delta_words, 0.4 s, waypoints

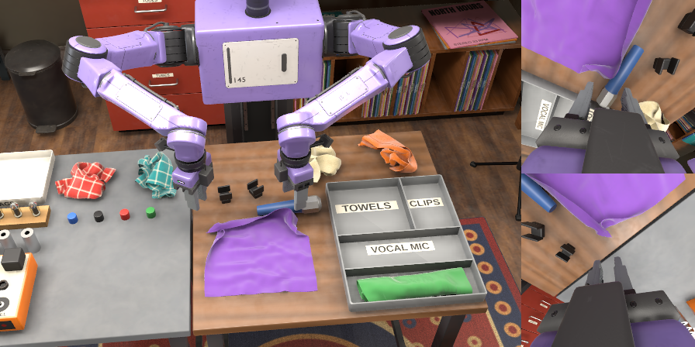R -175 1074 949, 0 100 0, -44 0 -90, 24. L 55 1093 974, 0 100 0, -40 0 92, 53. Base. Camera 1177, -2 72 69, 100 2 0

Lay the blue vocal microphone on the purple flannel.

R left 13 up 17 near 3 ccw 5 L left 3 up 3 away 17 cw 14 open 7 B500500500
